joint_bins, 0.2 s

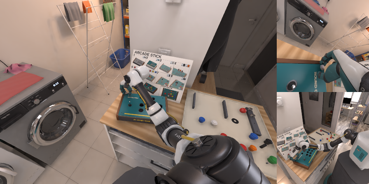R joints 28 25 97 33 -87 -11, 552 -340 75, -1 -1 -100, 96 27 -1, 27, tips 15 26 125, 24 68 126, 6 68 126, -10 40 64, -22 39 58. Torso joints 364. Base. Head -38 42. Camera 70 -56 611, 57 -45 -69, -61 -79 1

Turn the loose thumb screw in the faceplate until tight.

148 137 97 178 109 51 42 128 133 128 128 123 128 128 123 128 128 128 129 128 128 128 128 128 128 128 128 128
